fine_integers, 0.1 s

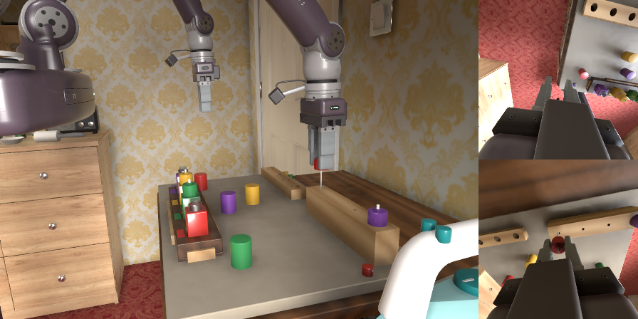R 576 -62 135, 1 1 -100, 0 -100 -1, 27. L 409 320 227, 1 0 -100, -1 -100 0, 27. Base. Camera 262 -658 291, 23 95 -22, 97 -25 -4
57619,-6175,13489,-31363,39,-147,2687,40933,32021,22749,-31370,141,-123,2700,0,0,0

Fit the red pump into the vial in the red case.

56309,-6503,16998,-31380,42,-46,49,40940,32031,22748,-31366,141,-127,2700,2,-3,-3
